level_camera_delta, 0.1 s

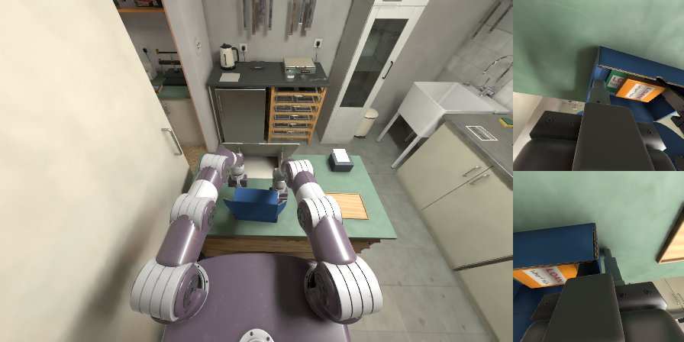R 114 906 465, 0 97 -25, 100 0 -1, 24. L -97 843 503, 0 97 -25, 100 0 -1, 0. Base. Head 0 52. Camera 1797, 0 79 62, 100 0 0

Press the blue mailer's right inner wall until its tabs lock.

R500500502500500500500 L500505499499500500500 B500500500
